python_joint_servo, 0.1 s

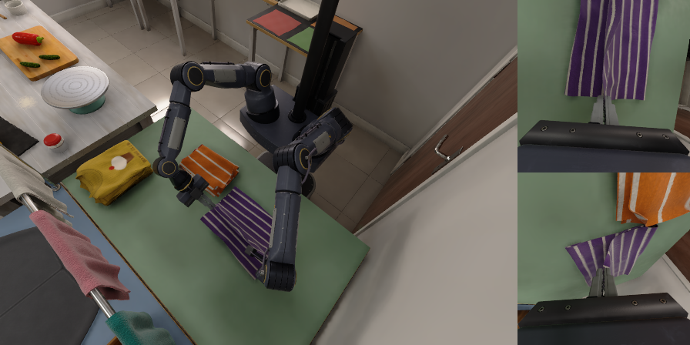R joints 0 65 15 62 11 63 100, 569 34 875, -20 67 -72, -96 0 27, 2. L joints -5 71 -67 45 -133 -97 58, 575 325 878, -27 -24 -93, -96 0 28, 2. Torso joints 496. Base. Camera 773 366 1747, -43 -29 -86, -65 75 7
right.servo_j([-0.007, 1.138, 0.270, 1.083, 0.193, 1.095, 1.748])
right.gripper.move(0.002)
left.servo_j([-0.094, 1.239, -1.170, 0.793, -2.319, -1.699, 1.020])
left.gripper.move(0.002)
torso.move(0.496)
base.move(0.000, 0.000, 0.000)

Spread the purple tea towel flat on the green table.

right.servo_j([-0.006, 1.207, 0.260, 0.992, 0.189, 1.124, 1.738])
right.gripper.move(0.000)
left.servo_j([-0.035, 1.294, -1.151, 0.676, -2.296, -1.713, 1.068])
left.gripper.move(0.004)
